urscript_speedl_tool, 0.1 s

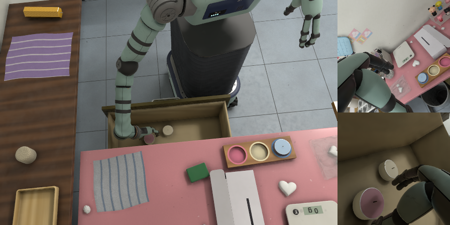R -156 1300 397, 5 99 -13, 94 0 34, 68, tips 13 -1 104, 17 79 105, 3 80 105. L 286 538 436, 0 100 0, -25 0 97, 81, tips 13 10 103, 18 -89 104, 3 -90 105. Base. Camera 1364, -4 93 38, 100 4 0

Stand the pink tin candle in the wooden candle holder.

speedl(in_tool([0.026, -0.005, 0.107, 0.00, -0.04, 0.00]), a=5) # right
rq_move(48) # right
set_thumb([0.000, 0.000, 0.000]) # right
set_index([0.000, 0.000, 0.000]) # right
set_middle([0.000, 0.000, 0.000]) # right
speedl(in_tool([0.000, 0.000, 0.000, 0.00, 0.00, 0.00]), a=5) # left
rq_move(0) # left
set_thumb([0.000, 0.000, 0.000]) # left
set_index([0.000, 0.000, 0.000]) # left
set_middle([0.000, 0.000, 0.000]) # left
set_base([0.000, 0.000, 0.00])
